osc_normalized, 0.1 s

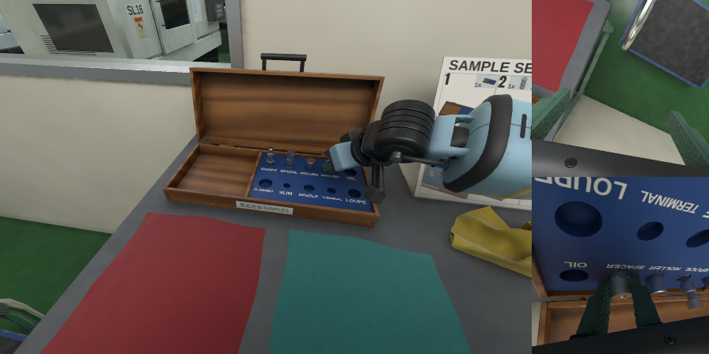R 648 -203 52, 63 15 -76, -24 97 -1, 23. L 461 381 249, 0 0 -100, 0 100 0, 110. Base. Head -5 40. Camera 242 -7 372, 76 -7 -64, -9 -100 0

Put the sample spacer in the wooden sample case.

[0.000, 0.000, 0.000, 0.000, 0.000, 0.000, 0.39, 0.000, 0.000, 0.000, 0.000, 0.000, 0.000, -1.00, 0.000, 0.000, 0.000, 0.000, 0.000]
